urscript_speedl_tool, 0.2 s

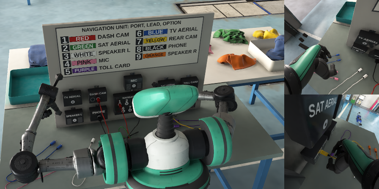R 183 1206 1568, -12 93 35, 95 0 31, 10, tips 18 29 107, 18 65 108, 7 44 74, -10 40 65, -21 39 58. L -371 1025 1296, 37 91 21, 88 -26 -40, 12, tips 17 -28 107, 17 -66 108, 6 -44 75, -10 -40 66, -22 -39 59. Base. Camera 1272, 2 57 82, 100 -3 0

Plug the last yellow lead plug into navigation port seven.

speedl(in_tool([-0.031, -0.005, -0.014, -0.03, 0.35, -0.01]), a=5) # right
rq_move(229) # right
set_thumb([0.000, 0.000, 0.000]) # right
set_index([0.000, 0.000, 0.000]) # right
set_middle([0.000, 0.000, 0.000]) # right
set_ring([0.000, 0.000, 0.007]) # right
set_little([0.000, 0.000, 0.000]) # right
speedl(in_tool([0.000, 0.000, 0.000, 0.00, 0.00, 0.00]), a=5) # left
rq_move(224) # left
set_thumb([0.000, 0.000, 0.000]) # left
set_index([0.000, 0.000, 0.000]) # left
set_middle([0.000, 0.000, 0.000]) # left
set_ring([0.000, 0.000, 0.000]) # left
set_little([0.000, 0.000, 0.000]) # left
set_base([0.000, 0.000, 0.00])
